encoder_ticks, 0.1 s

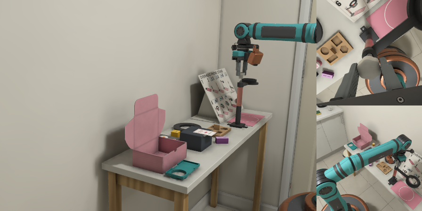R joints -12 -5 95 0 90 -167, 590 111 296, 0 0 -100, -2 -100 0, 38. Camera -632 1549 558, 79 -57 -24, -58 -81 2
1913,1988,3131,2049,3071,147,38

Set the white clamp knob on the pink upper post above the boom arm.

1914,1986,3144,2049,3060,147,28
